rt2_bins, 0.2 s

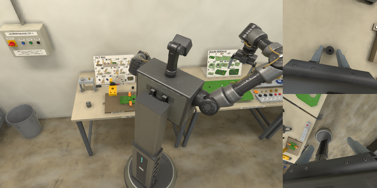R 410 -285 652, 0 0 -100, 0 -100 0, 110. L 477 344 27, -24 -25 -94, -72 70 0, 44. Base. Camera -694 -362 1341, 56 42 -71, 63 -78 3

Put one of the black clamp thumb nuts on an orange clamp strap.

0 128 128 128 128 128 128 0 128 128 125 128 128 128 153 128 128 128
